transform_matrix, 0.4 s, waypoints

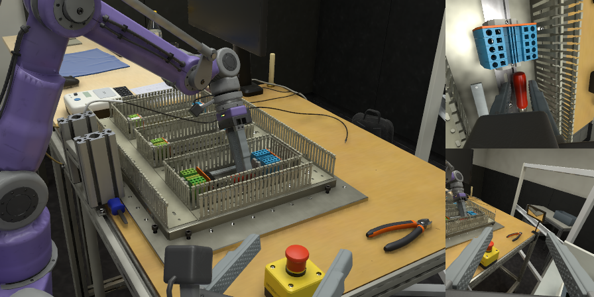R 487 -62 297, 23 97 -7, 96 -22 17, 80. L 305 509 53, 34 -35 -87, 61 -63 49, 26. Camera 520 -428 593, -24 86 -45, 96 27 0
right matrix: -0.151 0.961 0.233 0.487 0.107 -0.219 0.970 -0.062 0.983 0.171 -0.070 0.297; gripper: 0.080
left matrix: 0.717 0.607 0.342 0.305 0.697 -0.625 -0.351 0.509 0.000 0.490 -0.872 0.053; gripper: 0.026

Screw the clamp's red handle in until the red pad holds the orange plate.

right matrix: -0.150 0.961 0.233 0.486 0.107 -0.219 0.970 -0.063 0.983 0.171 -0.070 0.297
left matrix: 0.718 0.678 0.159 0.291 0.696 -0.699 -0.162 0.504 0.002 0.227 -0.974 0.115; gripper: 0.065
